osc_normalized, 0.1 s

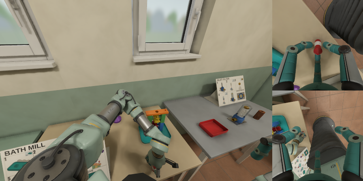R 345 -127 409, 2 1 -100, -95 -31 -2, 104, tips 0 -60 147, 52 30 146, -52 30 147. L 344 132 48, 0 0 -100, -74 -67 0, 34, tips 0 25 147, 21 -12 147, -21 -12 147. Base. Head 41 30. Camera 95 59 686, 66 56 -50, 65 -76 0

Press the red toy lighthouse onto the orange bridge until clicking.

[0.000, 0.000, 0.000, 0.000, 0.000, 0.000, -0.46, 0.000, 0.000, 0.000, 0.000, 0.000, 0.000, 0.000, 0.000, 0.000, 0.000, 0.000, 0.000, 0.000, 0.000, 0.000, 0.61, 0.000, -0.037, 0.000, -0.027, 0.014, -0.001, 0.033, 0.020, -0.001, 0.000, 0.000, 0.000, 0.000, 0.000]
